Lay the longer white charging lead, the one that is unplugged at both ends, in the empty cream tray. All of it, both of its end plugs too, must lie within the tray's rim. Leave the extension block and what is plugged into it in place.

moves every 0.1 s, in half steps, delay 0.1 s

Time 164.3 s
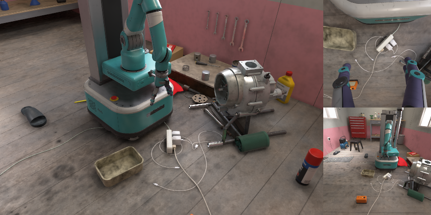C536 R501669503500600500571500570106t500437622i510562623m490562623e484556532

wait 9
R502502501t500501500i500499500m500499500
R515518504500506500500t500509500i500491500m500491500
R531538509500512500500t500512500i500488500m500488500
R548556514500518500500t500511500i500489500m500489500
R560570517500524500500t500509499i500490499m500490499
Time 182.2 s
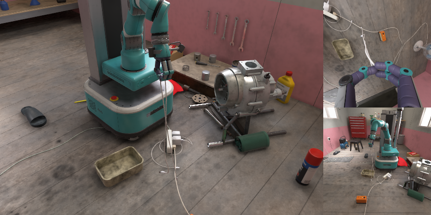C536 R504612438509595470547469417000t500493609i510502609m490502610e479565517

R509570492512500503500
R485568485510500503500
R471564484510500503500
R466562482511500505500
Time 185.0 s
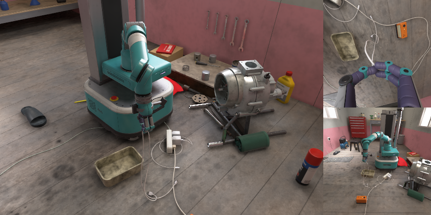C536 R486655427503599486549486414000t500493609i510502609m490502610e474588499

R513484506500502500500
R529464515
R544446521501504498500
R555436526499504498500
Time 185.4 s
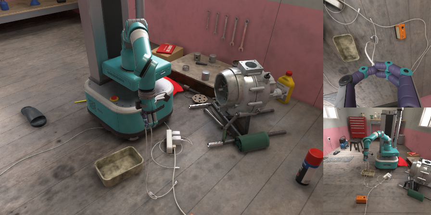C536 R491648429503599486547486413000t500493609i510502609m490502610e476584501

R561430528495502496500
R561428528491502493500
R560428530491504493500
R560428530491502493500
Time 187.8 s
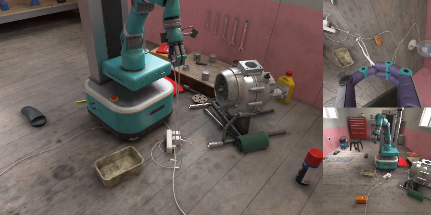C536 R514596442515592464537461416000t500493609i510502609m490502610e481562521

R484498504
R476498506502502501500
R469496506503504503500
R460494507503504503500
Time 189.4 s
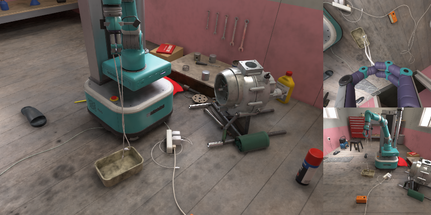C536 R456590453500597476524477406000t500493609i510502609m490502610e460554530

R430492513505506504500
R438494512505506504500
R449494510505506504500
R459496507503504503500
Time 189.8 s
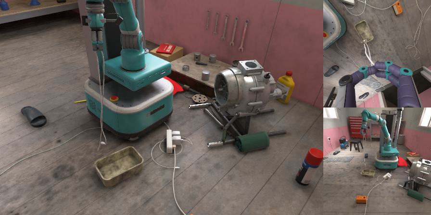C536 R442588456498598480520481404000t500493609i510502609m490502610e456555528

R465496507501502502500
R474496505501502502500
R482498503501502502500
R491500502
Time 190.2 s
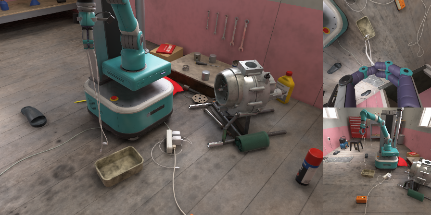C536 R436588457496598481519482404000t500493609i510502609m490502609e453556528

hold
hold
hold
hold
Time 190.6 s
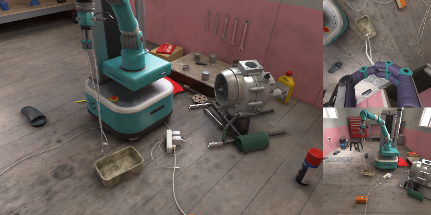C536 R436588457495598481519482403000t500493609i510502609m490502609e453556528

hold
hold
hold
hold
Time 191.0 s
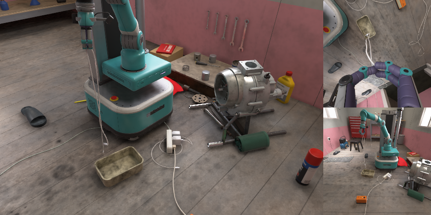C536 R436588457495598481519482403000t500493609i510502609m490502609e453556528

hold
hold
hold
hold
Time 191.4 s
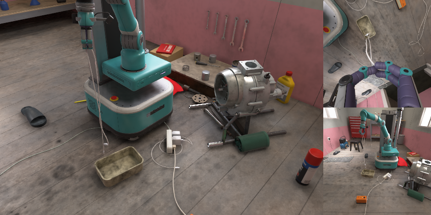C536 R436588457495598481519482403000t500493609i510502609m490502609e453556528

hold
hold
hold
hold
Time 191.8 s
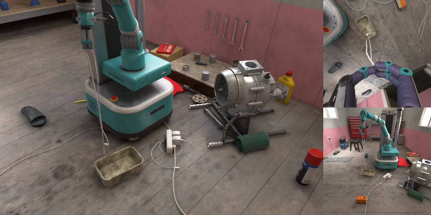C536 R436588457495598481519482403000t500493609i510502609m490502609e453556528

hold
hold
hold
hold
R501514498504500499500
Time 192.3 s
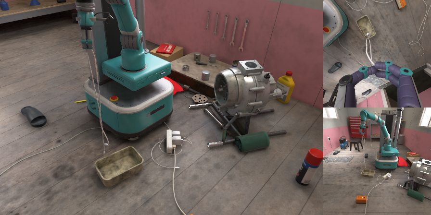C536 R436588457495598481519482403000t500493609i510502609m490502609e453556528

R502532494509500496500
R503560490511500497500
R503582490511500497500
R509592492511500497500
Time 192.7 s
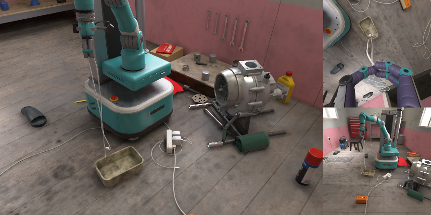C536 R436600456497599489519489402000t500493609i510502609m490502609e453558525

R515590500511500497500
R530580519511500497500
R545564538511500497500
R558554552509500498500
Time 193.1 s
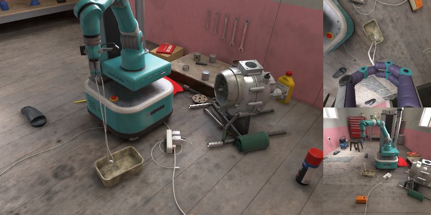C536 R443617460499600497519498402000t500493609i510502609m490502609e455557526

R562550561
R562548566502500499500
R559546569
R556546574
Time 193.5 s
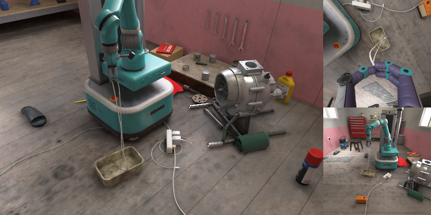C536 R456628474500600499519499402000t500493609i510502609m490502609e461551536

R550544579
R548542580
R544542579
R535544574
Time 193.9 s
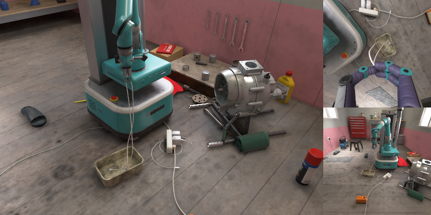C536 R466638491500600499519499402000t500493609i510502609m490502609e464547547

R522544560
R489544530
R456544500
R431546478
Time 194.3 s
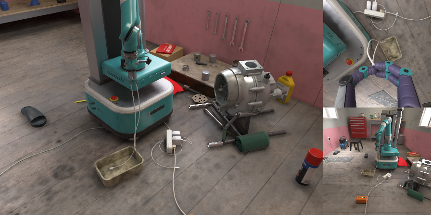C536 R465648498500600500519500402000t500493609i510502609m490502609e463547547

R422546467
R422544459
R429542451
R448538433
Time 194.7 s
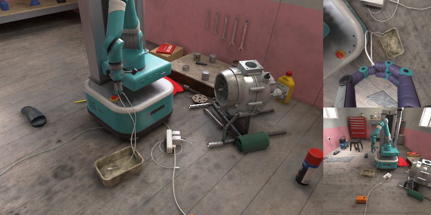C536 R449657489501600500518500402000t500493609i510502609m490502609e457552533

R470534417
R483530406
R489528401
R491528400
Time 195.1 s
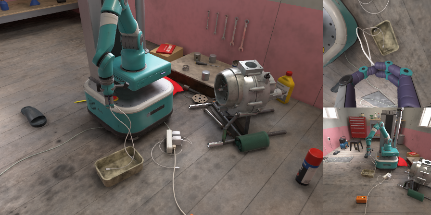C536 R444664470501600501519500402000t500493609i510502609m490502609e453563517

R492528398
R494528396
R491528400
R484530410
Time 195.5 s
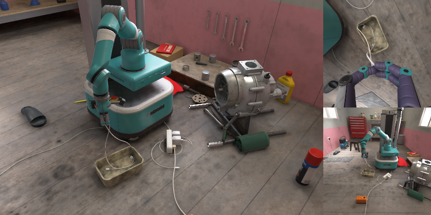C536 R442670449500600501519501402000t500493609i510502609m490502609e452579503

R472532423
R448536450
R427542473
R415546486495500503500
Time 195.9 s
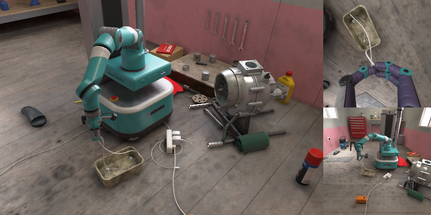C536 R431679438500600501519500402000t500493609i510502609m490502609e446597496

R414548494493500504500
R431546507
R456544523500500500500
R494542542502500499500
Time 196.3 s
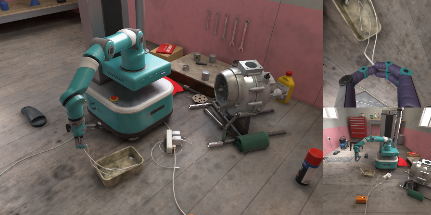C536 R416689439499600498519498402000t500493609i510502609m490502609e438605497

R526544562504500499500
R546540571
R553540576
R557540577
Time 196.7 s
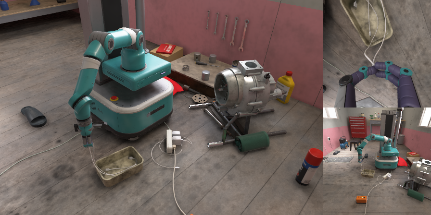C536 R425698454500600500519500402000t500493609i510502609m490502609e440595499

R560538573
R571534564
R580530554
R586528547
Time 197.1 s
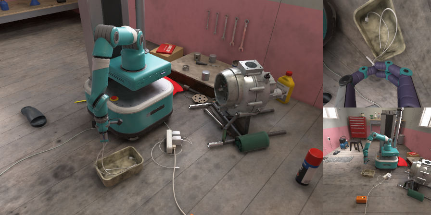C536 R440706468499600500519500402000t500493609i510502609m490502609e447591498

R589526544
R590526542
R590526542
R589526544
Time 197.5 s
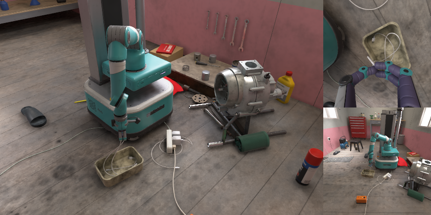C536 R459712477499600500519500402000t500493609i510502609m490502609e460592496

R587526544
R583528538
R572528533
R534530512
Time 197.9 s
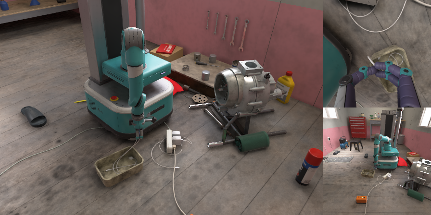C536 R477718486500600500519500402000t500493609i510502609m490502609e475596496

R493534488
R456538465
R433538452
R424540447
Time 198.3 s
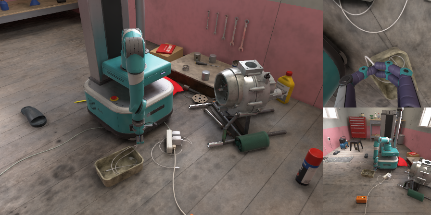C536 R470726479500600500519500402000t500493609i510502609m490502609e469604493

R426544448
R437556451
R454566458
R469568468
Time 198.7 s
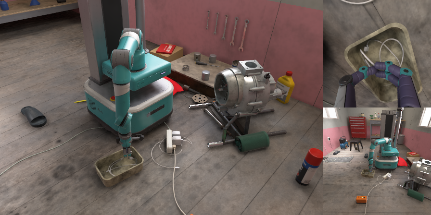C536 R456737469500600501519501402000t500493609i510502609m490502610e458619491

R484562477
R494540486
R497518495
R499506498
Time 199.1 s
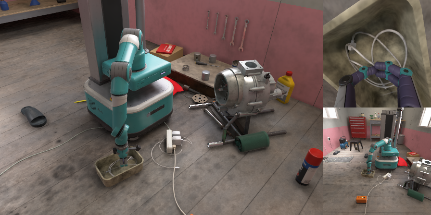C536 R454747466500600500519500402000t500494609i510502609m490502610e456630492

hold
hold
hold
Rt500506495i500497497m500496497
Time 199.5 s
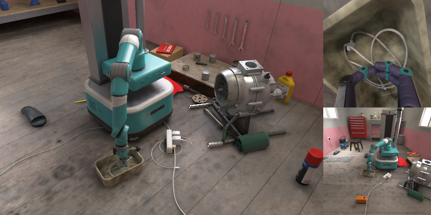C536 R454747465500600500519500402000t500494609i510502609m490502610e456630492

Rt500497498i500506499m500506499
Rt500487499i500516500m500516500
Rt500484501i500519501m500517500
Rt500486502m500516501
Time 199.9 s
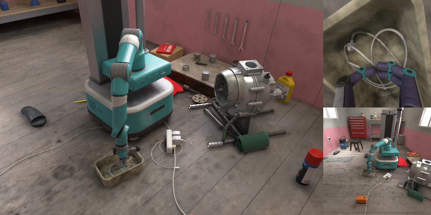C536 R454747465500600500519500402014t500485608i510513609m490513609e456630492

Rm500509500
hold
hold
Rt500500499
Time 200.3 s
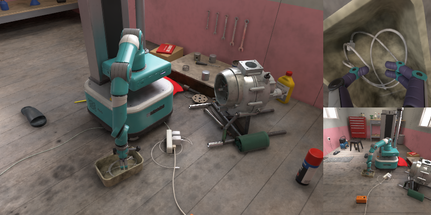C536 R454747465500600500519500402030t500477609i510521610m490522609e456630492

hold
hold
hold
R500492500t500492501i500508499m500508500
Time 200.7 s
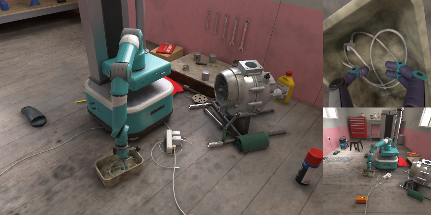C536 R454747465500600500519500402030t500477608i510522610m490522609e456630492

R500478500t500487505i500513504m500513505
R500468500t500493501i500507500m500507500
R500466500t500493504i500511508m500511508
R499460502t500492506
